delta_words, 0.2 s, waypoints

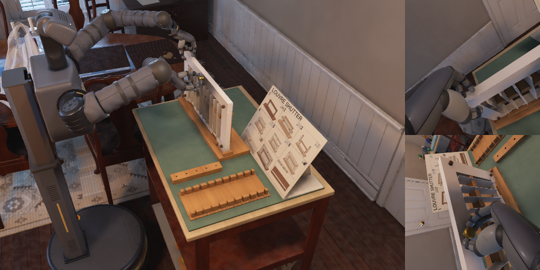R -28 902 1529, 92 3 39, 27 67 -69, 21, tips 15 29 125, 24 65 126, 6 65 126, -10 41 66, -21 39 59. L -79 873 1701, 2 100 1, -92 2 -39, 19, tips 15 -23 124, 15 -70 125, 6 -43 75, -10 -40 66, -21 -39 59. Base. Camera 1191, -1 63 78, 100 1 0

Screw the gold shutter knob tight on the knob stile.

R right 2 down 1 away 2 tipaway 0 close 18t502521493i498490496m500490495r500500497l500500497 L down 10 away 1 tipleft 1 open 1t500500500i499498501m500500499r500500500l500500500
